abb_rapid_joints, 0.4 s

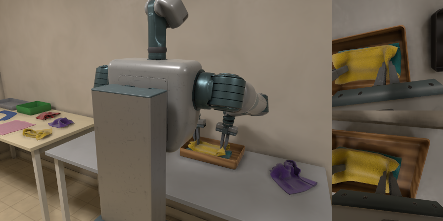R joints 74 11 -102 48 -88 65 -139, 748 -86 865, 1 10 -99, -5 -99 -10, 10. L joints 73 10 -99 44 -88 66 31, 757 96 866, -1 -10 -99, 5 99 -10, 10. Torso joints 860. Base. Camera -666 -417 1532, 85 45 -28, 47 -88 1
T_ROB_R: MoveAbsJ [73.8,10.6,-101.5,48.2,-88.2,64.6,-139.4], vmax, fine, tool0;
T_ROB_R: g_MoveTo 10.4;
T_ROB_L: MoveAbsJ [73.2,9.7,-99.4,43.6,-87.7,66.3,31.1], vmax, fine, tool0;
T_ROB_L: g_MoveTo 9.7;
Set_torso [859.7];
Set_base [0.0,0.0,0.0];

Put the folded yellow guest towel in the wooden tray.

T_ROB_R: MoveAbsJ [74.1,11.4,-101.9,48.9,-88.5,65.2,-139.3], vmax, fine, tool0;
T_ROB_R: g_MoveTo 61.1;
T_ROB_L: MoveAbsJ [73.3,10.4,-99.7,44.0,-88.1,66.4,30.9], vmax, fine, tool0;
T_ROB_L: g_MoveTo 59.0;
Set_base [-0.1,0.2,0.0];
